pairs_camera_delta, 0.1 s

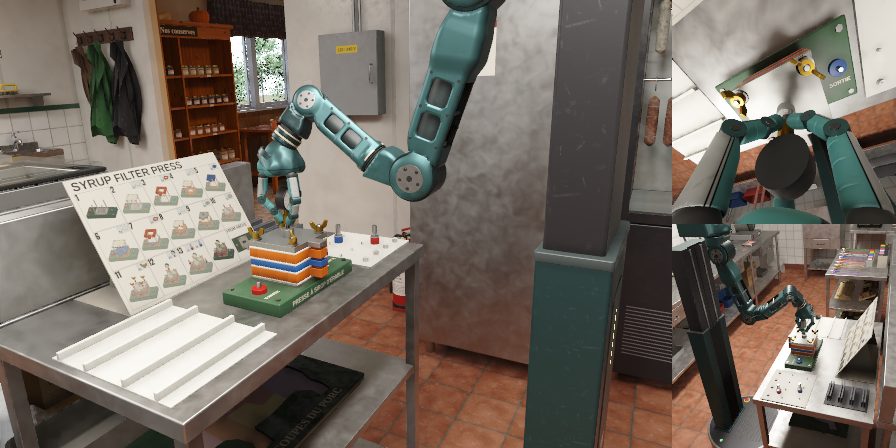R -107 -15 1106, 6 97 22, 100 -6 3, 11, tips 0 -9 151, 11 6 150, -16 9 151. Base. Camera 435, -4 -96 -27

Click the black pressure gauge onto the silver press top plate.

position x=+1 y=+13 z=+4 rotation rx=-0.1 ry=+0.2 rz=-0.5 grip=+11 thumb thumb_x=-1 thumb_y=+24 thumb_z=-16 index index_x=-30 index_y=-17 index_z=-23 middle middle_x=+35 middle_y=-20 middle_z=-26 | base forward=+0 left=+0 turn_left=+0.0
